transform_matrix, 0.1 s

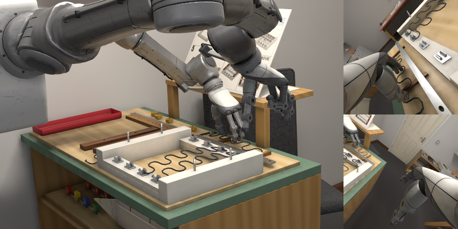R 505 -396 235, 0 0 -100, 100 -1 0, 104, tips 9 -10 133, 26 112 135, 7 113 135, -11 43 72. L 774 42 44, 14 0 -99, 3 100 0, 65, tips 12 -10 134, 26 -91 136, 7 -91 136, -11 -44 71. Base. Camera -353 -1279 592, 55 79 -26, 81 -58 -5
right matrix: 0.007 1.000 0.000 0.505 1.000 -0.007 0.001 -0.396 0.001 0.000 -1.000 0.235; gripper: 0.104; thumb: 0.009 -0.010 0.133; index: 0.026 0.112 0.135; middle: 0.007 0.113 0.135; ring: -0.011 0.043 0.072
left matrix: -0.990 0.026 0.139 0.774 0.026 1.000 -0.001 0.042 -0.139 0.002 -0.990 0.044; gripper: 0.065; thumb: 0.012 -0.010 0.134; index: 0.026 -0.091 0.136; middle: 0.007 -0.091 0.136; ring: -0.011 -0.044 0.071
base: 0.000 0.000 0.000

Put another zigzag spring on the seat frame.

right matrix: 0.007 1.000 0.001 0.505 1.000 -0.007 0.001 -0.396 0.001 0.001 -1.000 0.235
left matrix: -0.989 0.027 0.146 0.775 0.027 1.000 -0.004 0.040 -0.146 0.000 -0.989 0.037; index: 0.026 -0.092 0.136
